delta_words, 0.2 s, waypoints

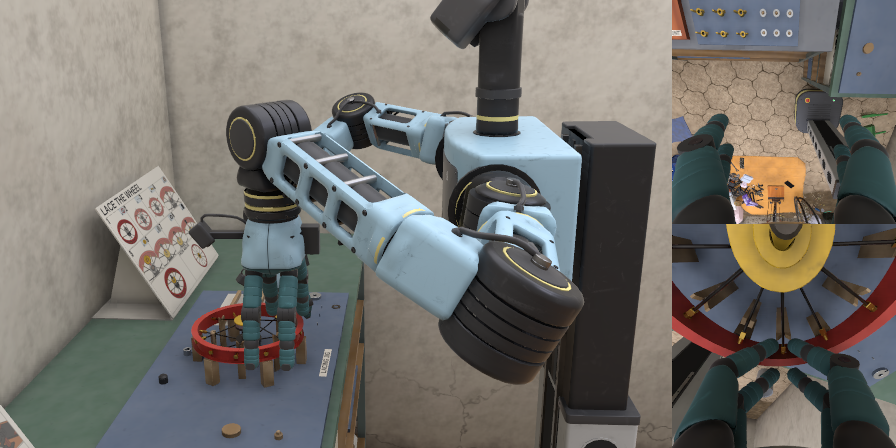R -93 590 1298, 20 97 14, -41 -4 91, 8, tips 19 -13 131, 19 12 130, -19 11 131, -19 -13 131. L -71 349 726, 0 100 0, 8 0 100, 112, tips 19 66 131, 19 -66 131, -19 -66 131, -19 66 131. Base. Camera 683, -1 30 95, 100 2 0

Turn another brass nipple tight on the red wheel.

R right 1 down 2 away 1 tipnear 2 ccw 1 tipright 1 close 4t500501500i500499500m500499500r500502500 L right 0
